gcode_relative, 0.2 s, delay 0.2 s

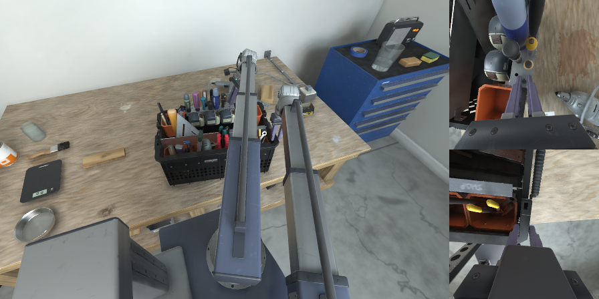R 415 588 240, 0 0 -100, 99 -17 0, 21. L 302 882 255, -36 -2 -93, -6 100 0, 9. Camera -15 75 934, 21 59 -78, 94 -33 0

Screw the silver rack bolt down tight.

T1 G91 G1 X0.0 Y0.0 Z0.0 A0.0 B0.0 C0.0 S18.0
T2 G91 G1 X-0.3 Y0.6 Z0.0 A0.1 B-0.1 C-11.8 S7.1
